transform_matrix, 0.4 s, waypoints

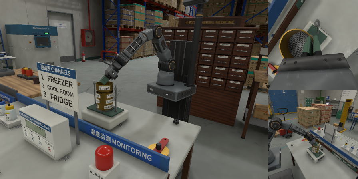R 643 -74 254, 58 -32 -75, -49 -87 0, 7. Base. Camera 1232 817 546, -67 -68 -31, -72 69 3
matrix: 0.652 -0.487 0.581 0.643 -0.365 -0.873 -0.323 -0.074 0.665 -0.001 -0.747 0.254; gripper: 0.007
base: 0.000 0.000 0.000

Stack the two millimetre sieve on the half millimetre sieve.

matrix: 0.656 -0.487 0.577 0.642 -0.357 -0.873 -0.332 -0.074 0.665 0.012 -0.747 0.247; gripper: 0.000
base: 0.000 0.000 0.001
